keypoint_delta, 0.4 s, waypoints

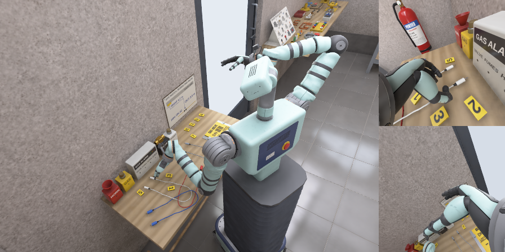R 117 595 1061, -92 23 -32, -29 16 94, 81, tips 13 -10 103, 18 89 104, 3 90 105. L -318 1126 841, -39 91 17, 38 0 92, 15, tips 14 -20 90, 14 -59 91, 5 -36 62. Base. Camera 1186, -8 67 73, 99 11 0

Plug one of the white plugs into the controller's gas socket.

R499500500500500500500500500 L459550506499499497500499497t500500500m500500500 B500500500
